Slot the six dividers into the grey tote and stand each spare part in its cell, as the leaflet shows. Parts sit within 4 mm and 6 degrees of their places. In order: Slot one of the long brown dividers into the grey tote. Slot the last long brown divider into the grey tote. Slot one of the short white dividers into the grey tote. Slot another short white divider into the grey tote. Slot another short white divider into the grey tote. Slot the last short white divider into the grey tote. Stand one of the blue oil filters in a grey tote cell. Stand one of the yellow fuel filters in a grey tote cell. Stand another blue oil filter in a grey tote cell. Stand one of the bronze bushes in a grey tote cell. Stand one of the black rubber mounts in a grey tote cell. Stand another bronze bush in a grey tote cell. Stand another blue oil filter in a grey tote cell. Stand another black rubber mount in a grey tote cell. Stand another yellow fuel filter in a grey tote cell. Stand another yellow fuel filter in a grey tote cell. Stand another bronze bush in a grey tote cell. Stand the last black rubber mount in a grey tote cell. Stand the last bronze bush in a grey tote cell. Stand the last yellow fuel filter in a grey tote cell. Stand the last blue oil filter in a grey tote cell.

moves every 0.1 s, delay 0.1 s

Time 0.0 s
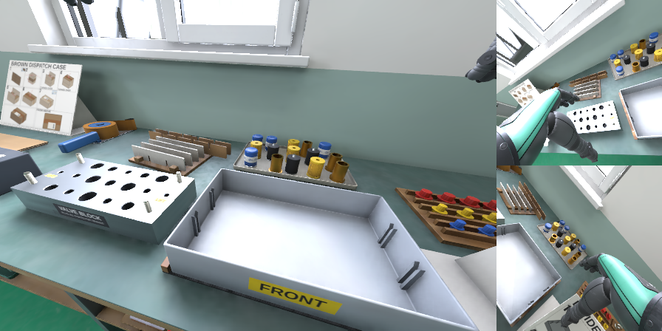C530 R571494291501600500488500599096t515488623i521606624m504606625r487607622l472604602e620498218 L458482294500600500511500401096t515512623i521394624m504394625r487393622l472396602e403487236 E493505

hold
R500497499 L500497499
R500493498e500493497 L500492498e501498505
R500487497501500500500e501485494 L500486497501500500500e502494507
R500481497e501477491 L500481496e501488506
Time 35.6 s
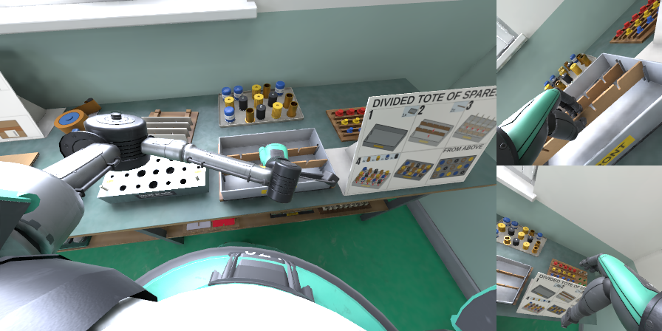C559 R591497316501600500514500599096t515488623i521606624m504606625r487607622l472604602e614484218 L521611318498598518494518402000t519456621i522441625m504444623r490460566l479461560e436562303 E508553

L499508500501500494500
L498510499501500493500
L499511499
L499510500500500499500
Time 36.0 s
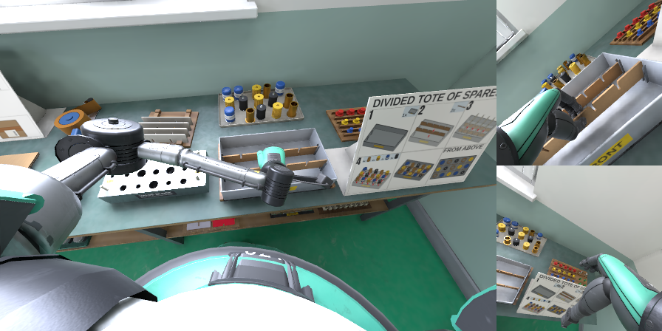C559 R591497316501600500514500599096t515488623i521606624m504606625r487607622l472604602e614484218 L521615318505598519495519402000t519456621i522441625m504444623r490460566l479461560e434563302 E508553

L499510500500500502500
L499509500500500503500
L499506499500500503500
hold
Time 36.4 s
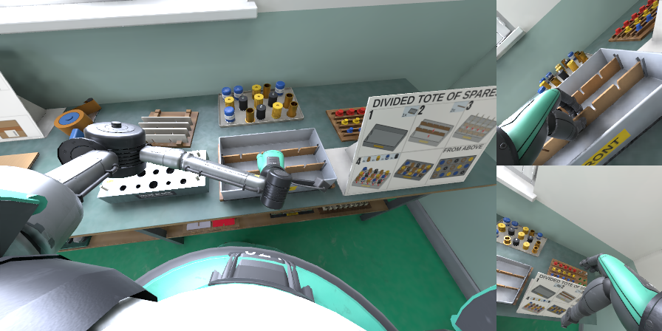C559 R591497316501600500514500599096t515488623i521606624m504606625r487607622l472604602e614484218 L521618319503598519495519402000t519456621i522441625m504444623r490460566l479461560e434565301 E508553

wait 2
Lt500493497i500504499m500503499
Lt500499500i500500501m500501500
Lt500501500i500499500m500499500
Lt500502500i500499500m500499500
Lt500502500i500498499m500498500
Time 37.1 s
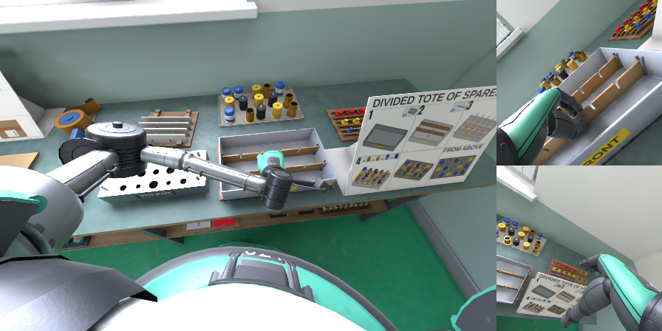C559 R591497316501600500514500599096t515488623i521606624m504606625r487607622l472604602e614484218 L521619318502598519495519402001t519457622i522439625m504442623r490460566l479461560e434565301 E508553

Lt500503500m500498500
hold
Lt499506501i500499500m500498500
Lt498508502i501499500m501498501
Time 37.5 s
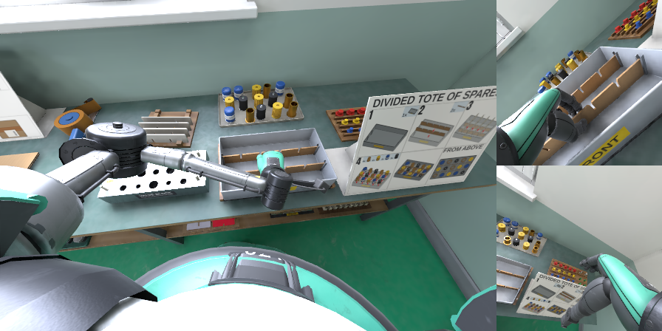C559 R591497316501600500514500599096t515488623i521606624m504606625r487607622l472604602e614484218 L521619318502598519495519402006t519460622i522438625m504440623r490460566l479461560e434565301 E508553

Lt497508503i501499501m502497502
Lt497506502i501499501
Lt498504501m501498501
Li501500500
L500493500t500498500i501501500m500501500
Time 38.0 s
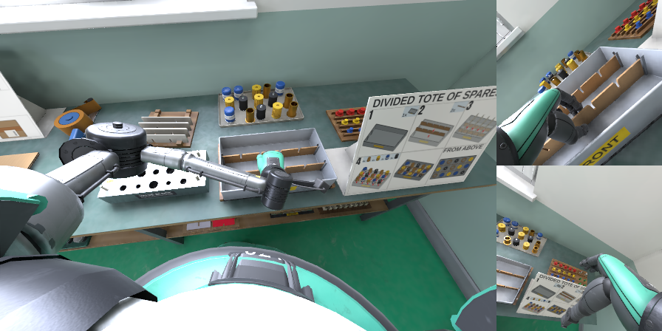C559 R591497316501600500514500599096t515488623i521606624m504606625r487607622l472604602e614484218 L521619318502598519495519402017t516469624i523436626m506437625r490460566l479461560e434565301 E508553

L500482500t500491498i500504499m500503499r500500498l500500499e500491505
L497467503t500498500i500502500m500501500r500500499l500500499e496485507
L493455507499500500500t500493498i499504499m500503499r500500499e491481508
L483456516498499500500t500503501i500500501m500501501r500500501l500500501e480479506
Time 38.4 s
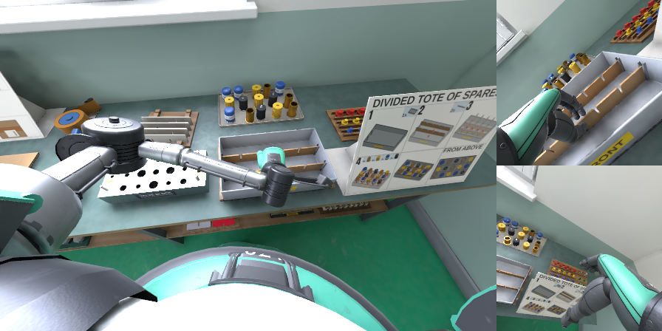C559 R591497316501600500514500599096t515488623i521606624m504606625r487607622l472604602e614484218 L520612319502598519495519402010t515464624i524439625m506439625r490460565l479461559e434562303 E508553

L470467526e466478501
L460480534498499501500i500499500e456480494
L456489537e454481489
L455493538498500500500
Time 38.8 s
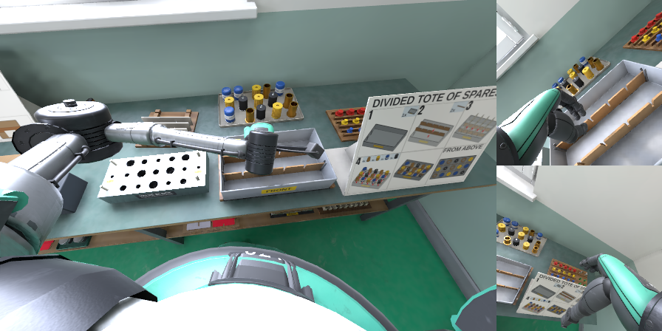C559 R591497316501600500514500599096t515488623i521606624m504606625r487607622l472604602e614484218 L510598328502599517496517402012t515466624i523439626m506439626r490460566l478461560e421554303 E508553

L454495537498500500500
L453495535498499500500
L452497534498499500500
L451498533498499500500e469484479
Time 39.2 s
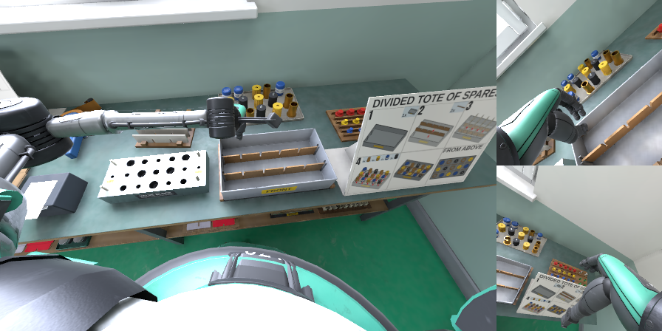C559 R591497316501600500514500599096t515488623i521606624m504606625r487607622l472604602e614484218 L491596343501599514496514401012t515467624i523439625m506439626r490460566l478461560e404547296 E508553

L451500532498499501500
L450500531498499500500
L449502530498499500500
L448502529498499500500
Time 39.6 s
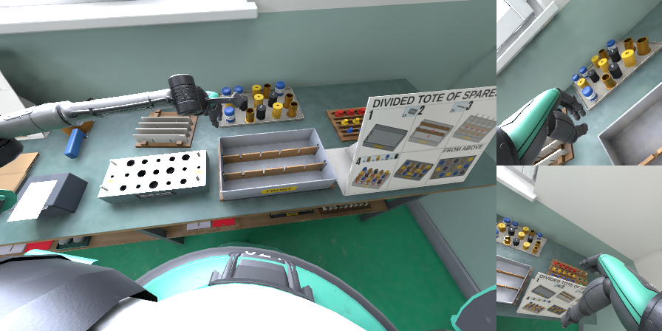C559 R591497316501600500514500599096t515488623i521606624m504606625r487607622l472604602e614484218 L471596356501599510497510401012t515467624i523439625m506439626r490460566l478461560e393542287 E508553

L448504527
L447505526498500500500
L447507524498499500500e490492488
L447507523498499500500
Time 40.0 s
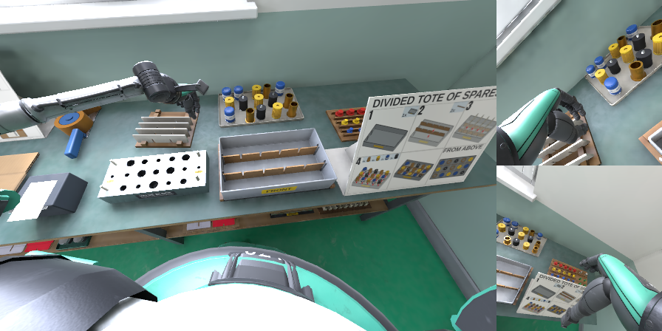C559 R591497316501600500514500599096t515488623i521606624m504606625r487607622l472604602e614484218 L450597368501600508498508400012t515467624i523439625m506439626r490460566l478461560e387539280 E508553

L446508522
L446510520498499501500
L447513519
L457516515
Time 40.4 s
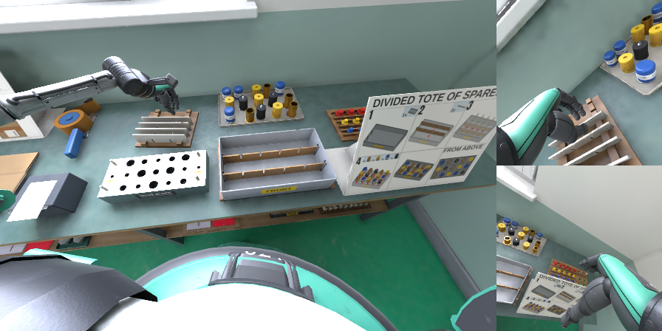C559 R591497316501600500514500599096t515488623i521606624m504606625r487607622l472604602e614484218 L430600375501600505498505400012t515467624i523439625m506439626r490460566l478461560e384537277 E508553

L473520509499500500500
L489518504
L497510501
hold
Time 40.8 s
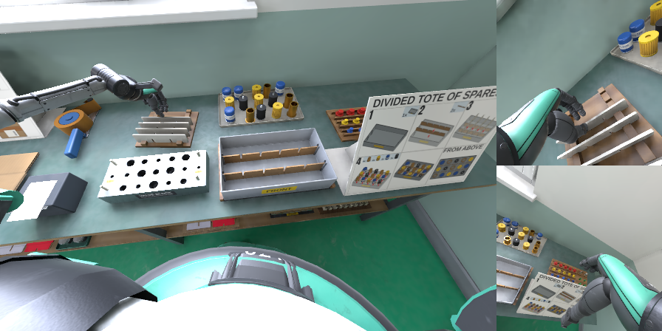C559 R591497316501600500514500599096t515488623i521606624m504606625r487607622l472604602e614484218 L415608381501600503499503400012t515467624i523439625m506439626r490460566l478461560e385539278 E508553

hold
hold
L501505500
L501510500501500500500
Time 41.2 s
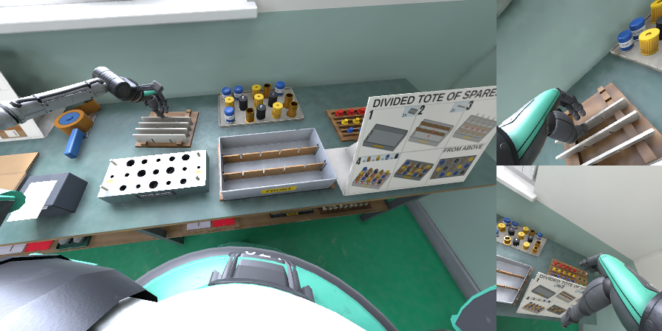C559 R591497316501600500514500599096t515488623i521606624m504606625r487607622l472604602e614484218 L415609381500600503499503400012t515467624i523439625m506439626r490460566l478461560e385539278 E508553

L501513500
L500513500
L500513500
L500512500
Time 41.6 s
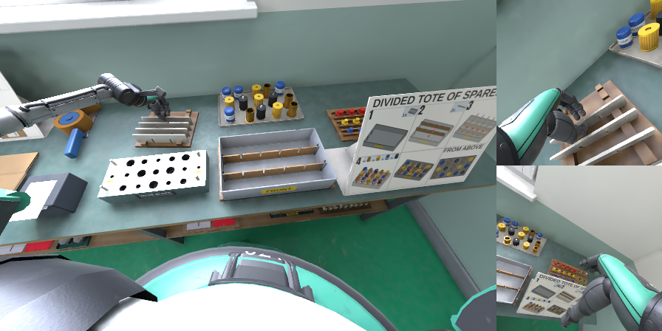C559 R591497316501600500514500599096t515488623i521606624m504606625r487607622l472604602e614484218 L415614381500600504499504400012t515467624i523439625m506439626r490460566l478461560e386541278 E508553

hold
hold
hold
L500500499t501492499i498503500m499505499
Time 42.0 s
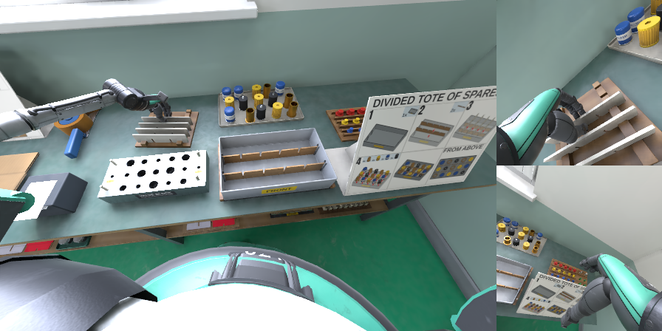C559 R591497316501600500514500599096t515488623i521606624m504606625r487607622l472604602e614484218 L415617381500600504499504400012t515467624i523439625m506439626r490460566l478461560e386542279 E508553

Lt502484495i498507498m499507497
L500500500t502484495m499507497
Lt503484493i499507497m499507496
Lt502483492i500507497
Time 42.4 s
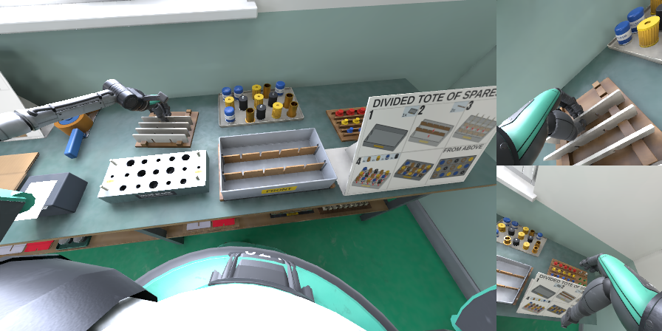C559 R591497316501600500514500599096t515488623i521606624m504606625r487607622l472604602e614484218 L415617381500600504499504400000t516458623i522443624m505443624r490460566l478461560e386542279 E508553

hold
hold
Lt502485493i499508497
hold
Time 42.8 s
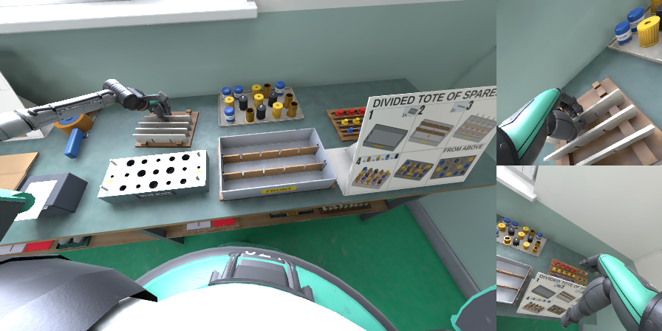C559 R591497316501600500514500599096t515488623i521606624m504606625r487607622l472604602e614484218 L415617381500600504499504400000t516457622i522443624m504443624r490460566l478461560e386542279 E508553

hold
L500492500
L500484500502502500500
L500478499505506499500
L499476498508509498500
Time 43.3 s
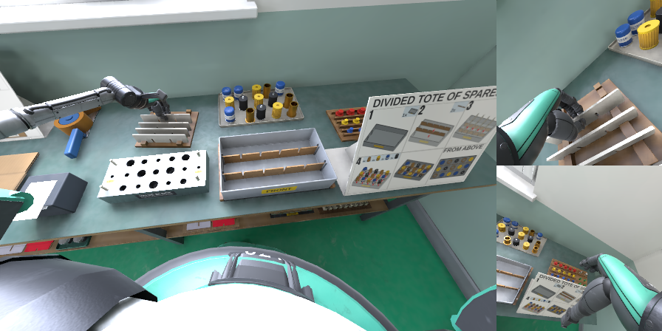C559 R591497316501600500514500599096t515488623i521606624m504606625r487607622l472604602e614484218 L415615381500600504499504400000t516457622i522443624m504443624r490460566l478461560e385541278 E508553

L499469498507508499500e490488486
L500463499504505499500e492485489
L501466500
L500475500
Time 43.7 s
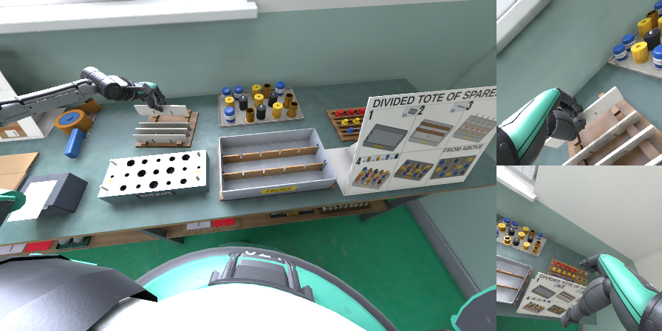C559 R591497316501600500514500599096t515488623i521606624m504606625r487607622l472604602e614484218 L415602381503599514488514402000t517457622i522443624m504444624r490460566l478461560e382537273 E508553

L500486500
L500494500500500500500
hold
hold
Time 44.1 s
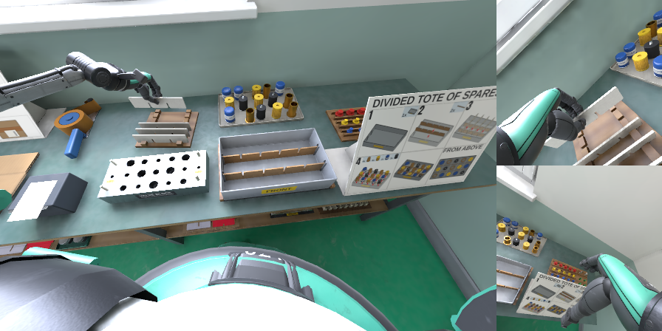C559 R591497316501600500514500599096t515488623i521606624m504606625r487607622l472604602e614484218 L415595381503599514488514402000t517457622i522443624m504444624r490460566l478461560e381535272 E508553

L510498498500503500500
L523497496500506499500
L539497493500511499500
L550499491500513499500
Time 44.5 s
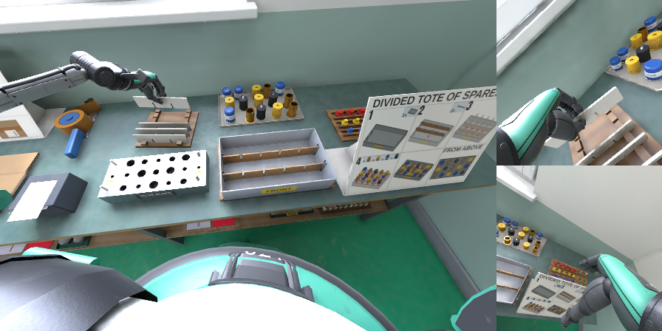C559 R591497316501600500514500599096t515488623i521606624m504606625r487607622l472604602e614484218 L421594380505599513482514403000t517457622i522443624m504444624r490460566l478461560e381535272 E508553

L556499489500515498500
L556500488500516498500
L556500486500517498500
L556500485500517498500e510503515
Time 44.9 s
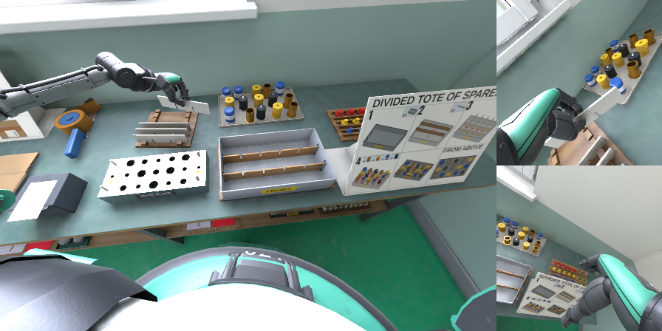C559 R591497316501600500514500599096t515488623i521606624m504606625r487607622l472604602e614484218 L444594375509599512462515409000t517457622i522443624m504444624r490460566l478461560e383537276 E508553

L555499485500517498500e511502516
L555499484499518498500e513503517
L555500483499518498500e515506518
L555500482499518498500e516506518
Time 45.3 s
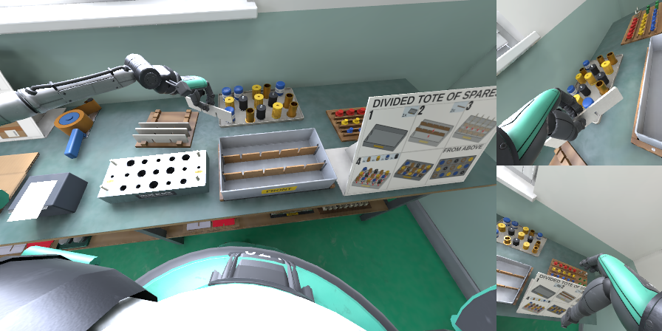C559 R591497316501600500514500599096t515488623i521606624m504606625r487607622l472604602e614484218 L467594369514599509441515421000t517457622i522443624m504444624r490460566l478461560e388538282 E508553

L554501481499517498500e518507519
L554500481499518498500e520507519
L553500480499518498500e522507519
L553499478499518498500e524507519
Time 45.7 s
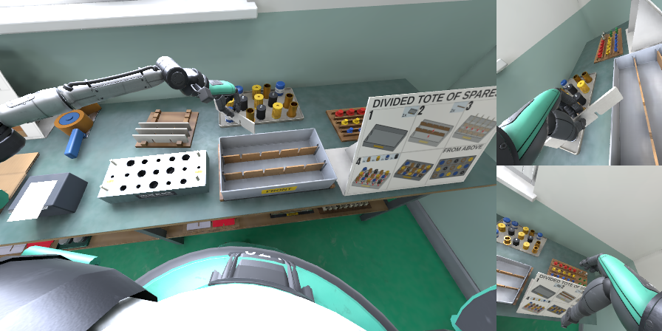C559 R591497316501600500514500599096t515488623i521606624m504606625r487607622l472604602e614484218 L486594362517598504426516435000t517457622i522443624m504444624r490460566l478461560e395541290 E508553

L553500477499517498500e526507519
L553500476499517498500
L552500476499517498500
L552499475499517499500
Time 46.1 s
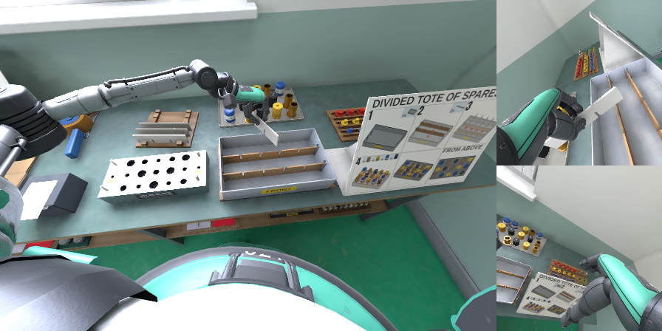C559 R591497316501600500514500599096t515488623i521606624m504606625r487607622l472604602e614484218 L511594351520598497411517458000t517457622i522443624m504444624r490460566l478461560e406544298 E508553

L551500474499516499500
L551499473499516499500e537506515
L550500472499516499500e539505513
L547500474499515499500e539505510
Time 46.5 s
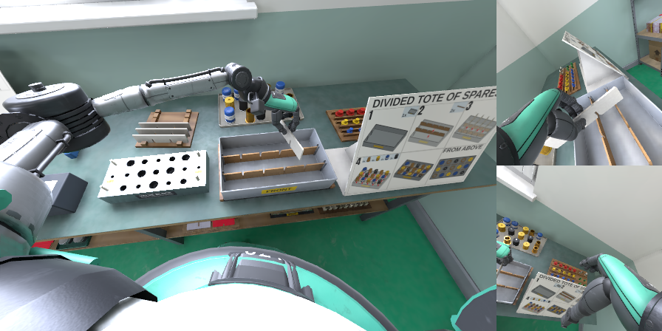C559 R591497316501600500514500599096t515488623i521606624m504606625r487607622l472604602e614483218 L532594340520598491404518480000t517457622i522443624m504444624r490460566l478461560e421547305 E508553

L536504479499511499500e531506506
L523507486499508499500
L510506493
L503501498
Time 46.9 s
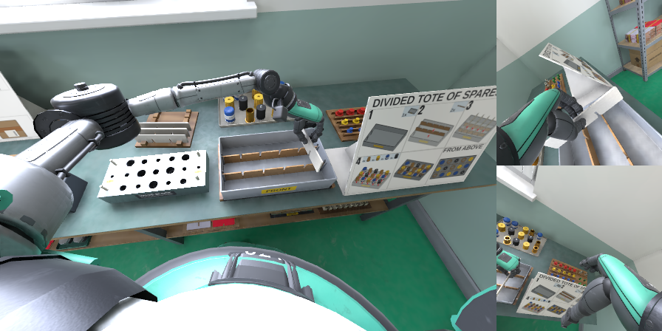C559 R591497316501600500514500599096t515488623i521606624m504606625r487607622l472604602e614484218 L545596332519597486402518494000t517457622i522443624m504444624r490460566l478461560e434549308 E508553

L500500500
hold
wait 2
L499505500
L498510499500500499500
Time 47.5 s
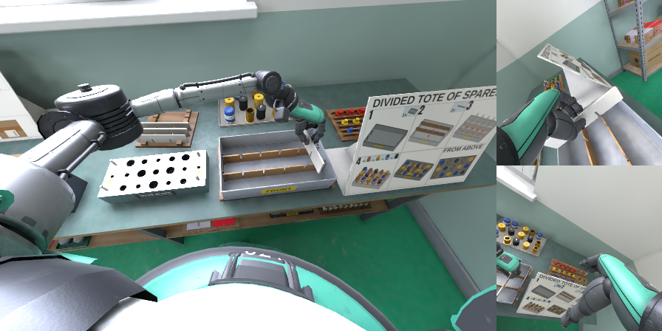C559 R591497316501600500514500599096t515488623i521606624m504606625r487607622l472604602e614484218 L546596332519597487402519494000t517457622i522443624m504444624r490460566l478461560e435550308 E508553

L499512499
L500512499
L500512499
L500512499
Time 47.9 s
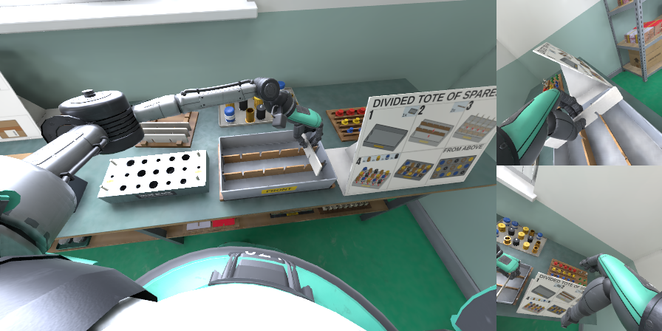C559 R591497316501600500514500599096t515488623i521606624m504606625r487607622l472604602e614484218 L546601332520597487402519494000t517457622i522443624m504444624r490460566l478461560e435552307 E508553

L500508500
L500506501501500500500
L500504502502500500500
L500504501504500501500
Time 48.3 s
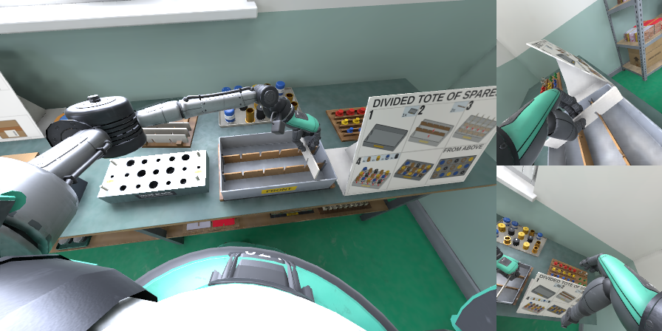C559 R591497316501600500514500599096t515488623i521606624m504606625r487607622l472604602e614484218 L546605332520597487402519494000t517457622i522443624m504444624r490460566l478461560e435554306 E508553

L500505500507500501500
L500507499509500501500
L499508499509500501500
L499506499508500501500
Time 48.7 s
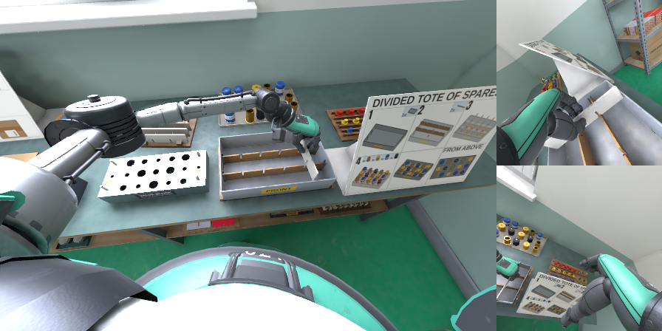C559 R591497316501600500514500599096t515488623i521606624m504606625r487607622l472604602e614484218 L546607332519598495402519496000t517457622i522443624m504444624r490460566l478461560e434554307 E508553

L499504500e498495501
L500501501502500500500
hold
hold
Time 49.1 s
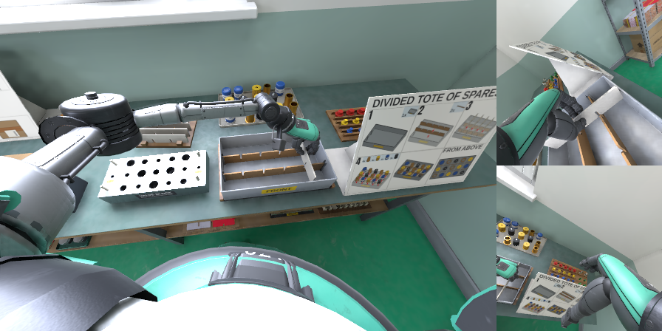C559 R591497316501600500514500599096t515488623i521606624m504606625r487607622l472604602e614484218 L546609332518598502402518498000t517457622i522443624m504444624r490460566l478461560e434553307 E508553

L499503501
L499506501499500501500
L499509501
L499510502499500500500
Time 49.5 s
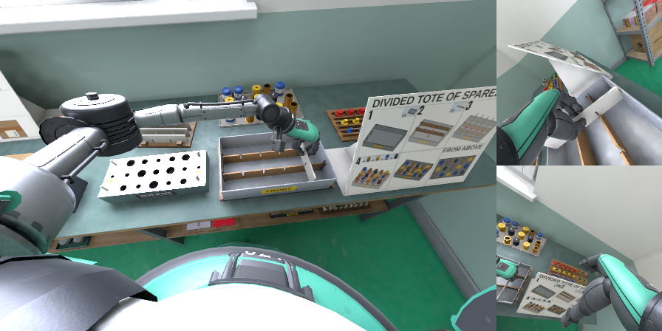C559 R591497316501600500514500599096t515488623i521606624m504606625r487607622l472604602e614484218 L546610332518598502402518498000t518457622i522442624m504444624r490460566l478461560e434553307 E508553

L499511502
L499511502499500500500
L499511502
L500511501
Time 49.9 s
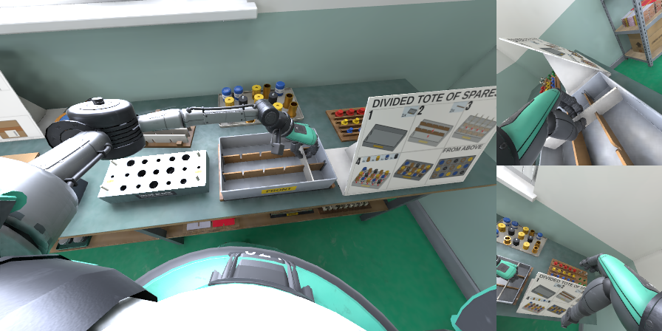C559 R591497316501600500514500599096t515488623i521606624m504606625r487607622l472604602e614484218 L545614332518598501402518498000t518456622i522442624m504444624r490460566l478461560e435555306 E508553

L500510501
L500509500
L500506500
hold
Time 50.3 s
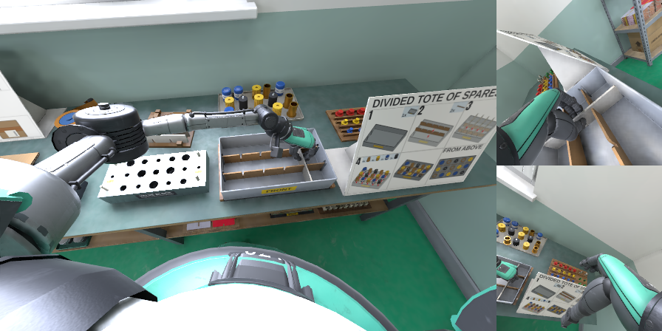C559 R591497316501600500514500599096t515488623i521606624m504606625r487607622l472604602e614484218 L545618332518598500402518498000t518456622i522442624m504444624r490460566l478461560e436558305 E508553

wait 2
Lt501489496i499507498m500505498
Lt500496498i500502499m500502499
Lt500501500i500499500m500499500
Lt500501500i500499500m500499500
Lt500502500i500498500m500498500
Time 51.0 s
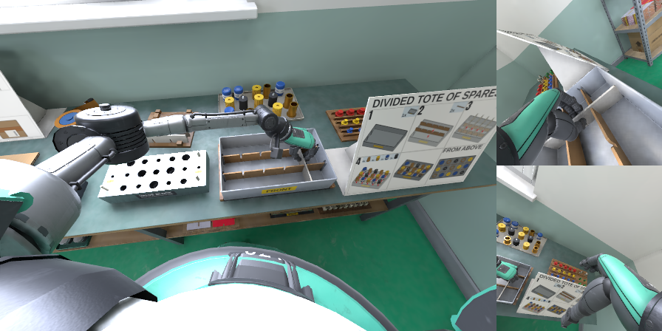C559 R591497316501600500514500599096t515488623i521606624m504606625r487607622l472604602e614484218 L546618332518598501402518498000t518457622i522441624m504443624r490460566l478461560e436558305 E508553

Lt500502500i500498500m500498500
Lt500503500i500497500m500497500
Lt500504500i500498500m500498500
Lt499507502m501497501
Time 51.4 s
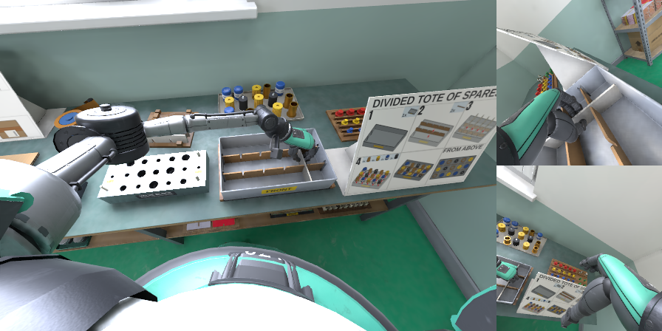C559 R591497316501600500514500599096t515488623i521606624m504606625r487607622l472604602e614484218 L545619332517598501402517498005t518460622i522439625m504440624r490460566l478461560e436558305 E508553

L500499500t498507502i501499501m502497501
Lt498506502
Lt498504501
hold
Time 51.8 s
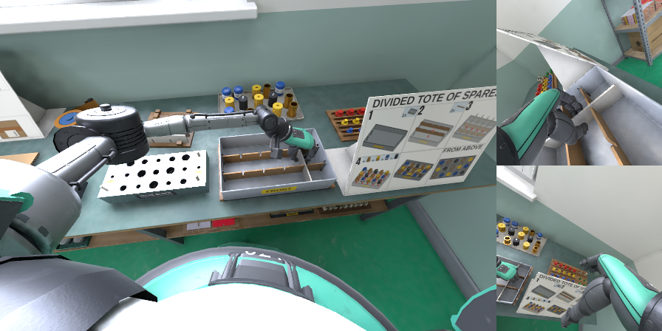C559 R591497316501600500514500599096t515488623i521606624m504606625r487607622l472604602e614484218 L546619332517598500402517498015t516467624i523437625m505437625r490460566l478461560e436558305 E508553

L500498500t499499501i501503500m501502501
L500487500t500497499i500502499m501501500l500500499
L499474501t501490498i500505499m500504499r500500498l501500498
L494460503t500499500i500501500m500501500r499500500l501500500
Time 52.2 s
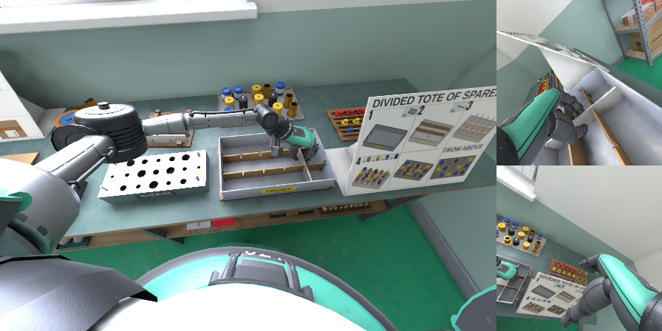C559 R591497316501600500514500599096t515488623i521606624m504606625r487607622l472604602e614484218 L545616332518598501402518498013t515467624i524439625m507438625r490460566l478461559e435557305 E508553

L485455507500499500500r500500501e483477505
L470464516500498500500r500500501l500500501e474480501
L457480523499497500500i500499500e468489495
L449495526499496501500t500501500e465497490
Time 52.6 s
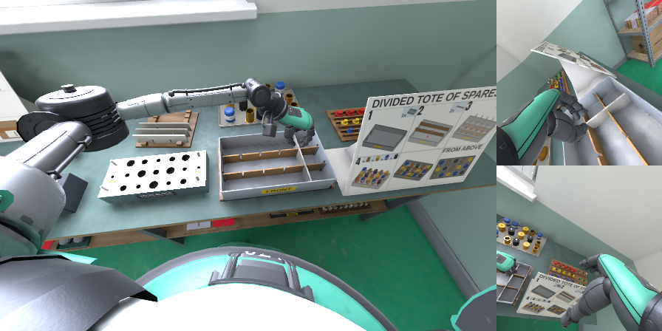C559 R591497316501600500514500599096t515488623i521606624m504606625r487607622l472604602e614484218 L537601337518598501402518496012t515466624i524440625m506439625r490460566l479461560e428549307 E508553

L448499527500495501500e466498488
L447502526500494501500e467497486
L447501525499492501500e468496485
L446501523499490501500e469495483
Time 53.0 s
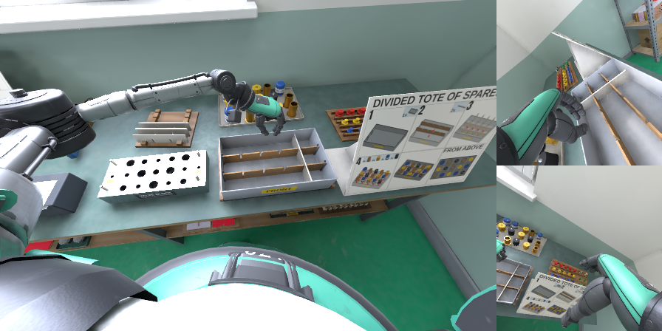C559 R591497316501600500514500599096t515488623i521606624m504606625r487607622l472604602e614484218 L516600347517599502402517488013t515467624i524439625m506439625r490460566l479461560e414548302 E508553

L445501521499488501500e470494482
L445501521500486502500
L445502520500484502500
L445502519499483502500
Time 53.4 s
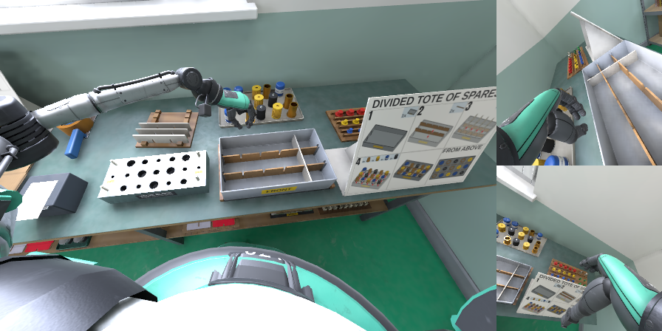C559 R591497316501600500514500599096t515488623i521606624m504606625r487607622l472604602e614484218 L493601356515599504406515470013t515467624i524439625m506439625r490460566l479461560e402546295 E508553

L445501517499481502500
L447501515499480502500
L449501514499480502500e480488481
L451501513499480502500
